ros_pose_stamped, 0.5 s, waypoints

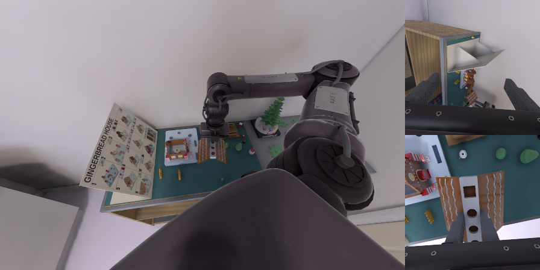R 359 -299 201, 0 0 -100, -63 -77 0, 25. L 263 439 365, 66 -56 -50, 45 -23 86, 110. Base. Head -38 52. Camera 112 -46 715, 48 -38 -79, -61 -79 0
right_pose: {position: {x: 0.3585, y: -0.2991, z: 0.2011}, orientation: {x: -0.942, y: 0.336, z: 0.001, w: 0.001}}
right_gripper: {position: 0.0246}
left_pose: {position: {x: 0.2626, y: 0.4389, z: 0.3652}, orientation: {x: 0.763, y: 0.409, z: 0.184, w: 0.465}}
left_gripper: {position: 0.1100}
base: {forward: 0.0000, left: 0.0000, turn_left: 0.000}
head: {pan: -0.662, tilt: 0.907}

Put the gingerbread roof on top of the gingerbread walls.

right_pose: {position: {x: 0.4240, y: -0.2551, z: 0.2230}, orientation: {x: -1.000, y: 0.018, z: -0.001, w: 0.002}}
right_gripper: {position: 0.0000}
left_pose: {position: {x: 0.2625, y: 0.4390, z: 0.3648}, orientation: {x: 0.763, y: 0.409, z: 0.184, w: 0.465}}
